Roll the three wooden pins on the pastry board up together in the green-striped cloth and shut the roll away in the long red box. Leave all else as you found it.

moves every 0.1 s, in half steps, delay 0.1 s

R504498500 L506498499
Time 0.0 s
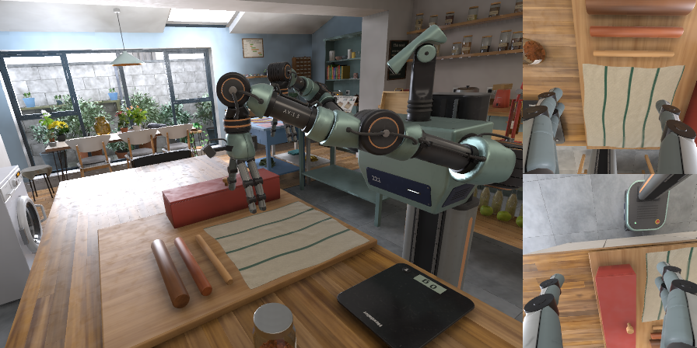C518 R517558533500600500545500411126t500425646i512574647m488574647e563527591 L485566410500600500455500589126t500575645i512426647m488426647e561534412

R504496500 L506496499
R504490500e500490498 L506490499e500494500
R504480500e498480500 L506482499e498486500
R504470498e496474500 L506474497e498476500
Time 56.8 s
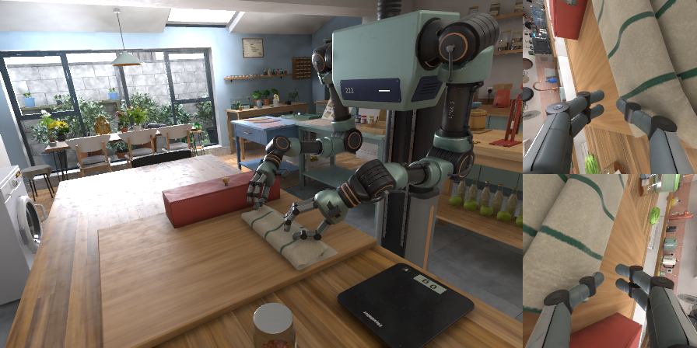C518 R488596464463556426474417450015t500483646i512516646m488515647e582568543 L513596417418556508556583494016t500517645i512484647m488484647e631568454

R519510510500500502500 L519508510500500502500
R549504525500496502500 L547504525498504502500
R568504535500494500500 L566500533498506500500
R575502540500494500500t500498500 L573500538500506500500
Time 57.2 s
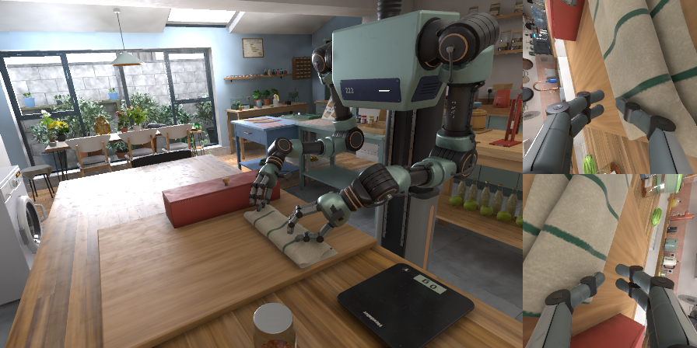C518 R493598466463556426475417450014t500485645i512516646m488515647e584568544 L518599420417556509555583494015t500517646i512484647m488484647e633568454

R575502542500494500500 L575500540500506500500
R566498535 L566500535500506500500
R551494526500496500500t500497501 L547496527
R521490512t500497501 L519490510t500503501
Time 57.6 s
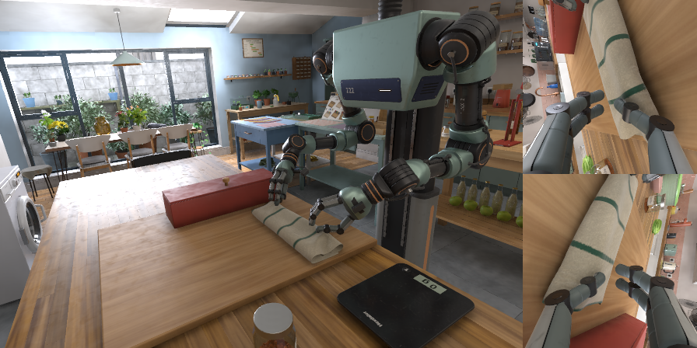C518 R508598474466556425477417449014t500484645i512516646m488515647e598562551 L533598428418556512555583491013t500514645i512484647m488484647e648563460

R485486494500500500500 L485488492
R459488478500502500500t500501500 L459488478500498500500
R448492470500504500500t500501500 L446492472500496500500
R453500473500504500500 L451500475500496500500t500500499
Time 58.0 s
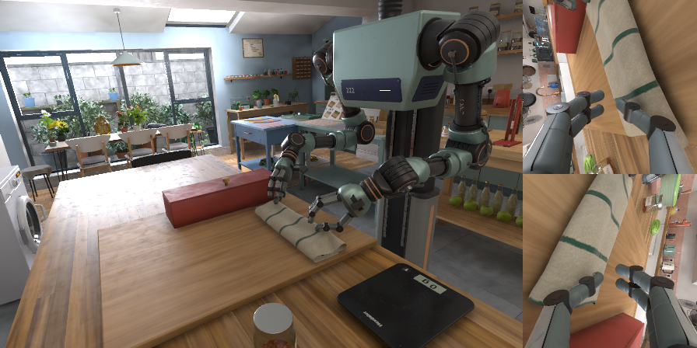C518 R504596472465556425477417449016t500483646i512516646m488515647e597563551 L529596426418556512555583492016t500517646i512484647m488484647e647563460

R470512483 L470512483
R498516502 L500516500
R530510519 L530510517500502500500
R558504532500496500500 L556504530500504500500
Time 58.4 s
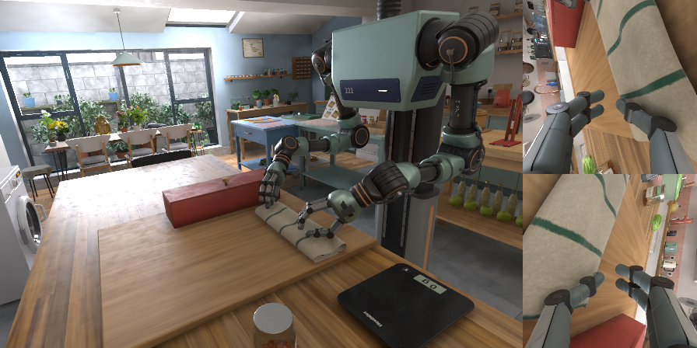C518 R499598470464556425476417449015t500484645i512516646m488515647e591565548 L524598423418556511555583493015t500517645i512484647m488484647e641566457

R573502538498494500500 L573500538500506500500t500500501
R575502540498494500500t500498500 L575498540500506500500
R573500538500494500500 L571498538500504500500
R560496531 L558496532500504500500
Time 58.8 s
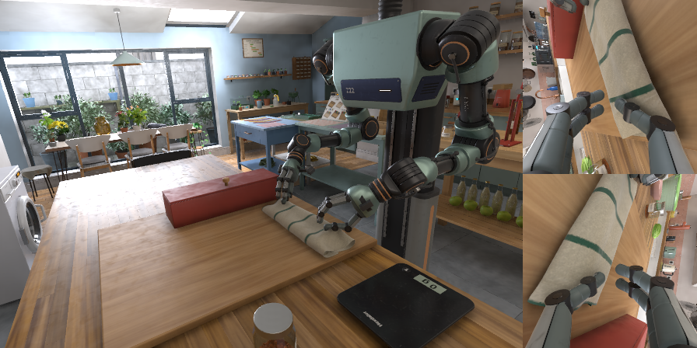C518 R514598478467556424478417448014t500485645i512516646m488515647e603560555 L539598431418556514555583491014t500516645i512484647m488484647e653560462

R541486522t500497501 L539488522
R517476508500498500500 L517478508
R502470500500496500500t500499500 L502472502
R496476498t500501500 L496476498
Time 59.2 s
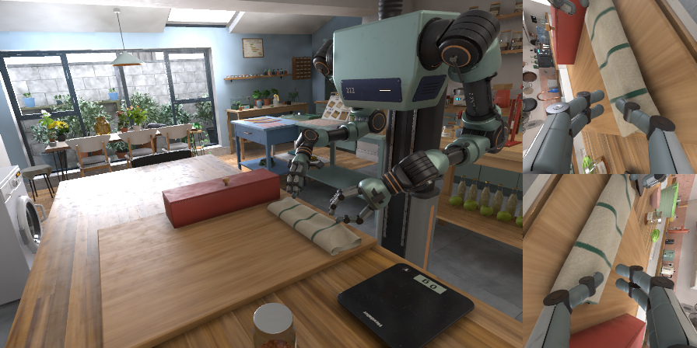C518 R522595482469556424479417448016t500483646i512516646m488515647e611553559 L547595436418556515555583490015t500517646i512484647m488484647e662554467

Rt500501500 L496486498
R500496500
hold
hold
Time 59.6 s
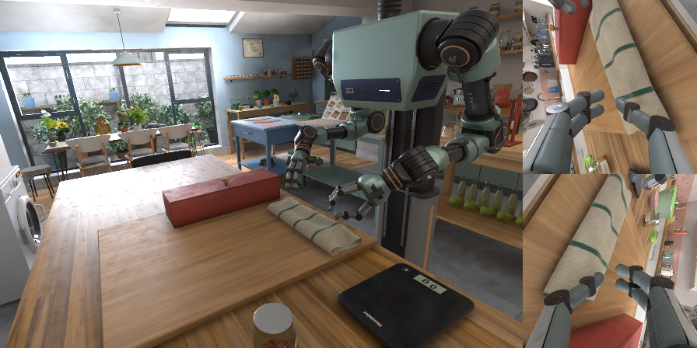C518 R521592481469556423479417447015t500483646i512516646m488515647e611554560 L546593435419556515555583490015t500517646i512484647m488484647e662554467

hold
hold
R496502498 L496502498
hold
hold
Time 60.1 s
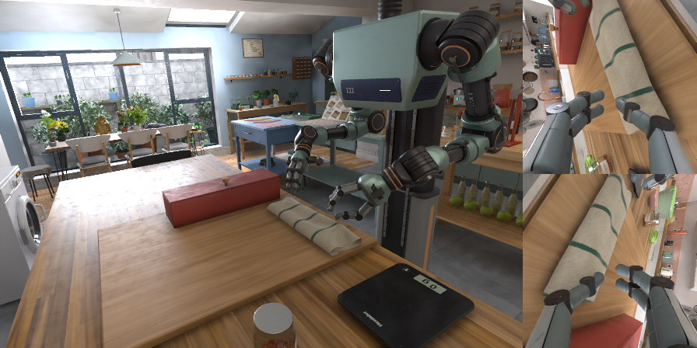C518 R521593481469556423479417448015t500483646i512516646m488515647e610554560 L546593435418556515555583490015t500517646i512484647m488484647e662554467

hold
R492488501502500498500t500496500i500504500m500504500 L502492498
R478476504506500497500t500488500i500512500m500513500 L501482494502502500500
R459458509513500494500t500488500m500512500 L500470486504506502500
